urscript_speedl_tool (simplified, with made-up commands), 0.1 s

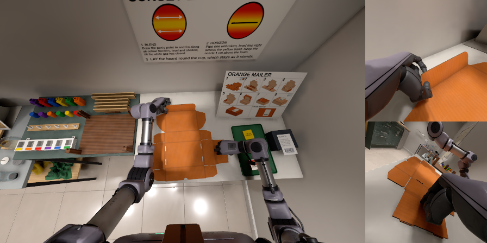R 213 765 97, -27 96 -1, -96 -27 1, 0, tips 21 44 80, 20 47 125, 5 43 74, -11 40 66, -27 37 59. L -92 739 381, 49 87 -1, -16 8 -98, 8, tips 16 -32 109, 23 -66 110, 5 -44 74, -11 -40 66, -27 -37 60. Base. Camera 779, 0 93 36, 100 0 0

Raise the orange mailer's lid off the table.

right: speedl(in_tool([0.000, 0.000, 0.000, 0.00, 0.00, 0.00]), a=5)
right: rq_move(255)
right: set_thumb([0.000, 0.000, 0.000])
right: set_index([0.000, 0.000, 0.000])
right: set_middle([0.000, 0.000, 0.000])
right: set_ring([0.000, 0.000, 0.000])
right: set_little([0.000, 0.000, 0.000])
left: speedl(in_tool([0.001, -0.009, -0.011, 0.00, 0.00, 0.00]), a=5)
left: rq_move(255)
left: set_thumb([0.005, -0.039, -0.016])
left: set_index([-0.005, 0.034, -0.017])
left: set_middle([0.000, 0.000, -0.010])
left: set_ring([0.000, 0.000, -0.010])
left: set_little([0.000, 0.000, -0.016])
set_base([0.000, 0.000, 0.00])
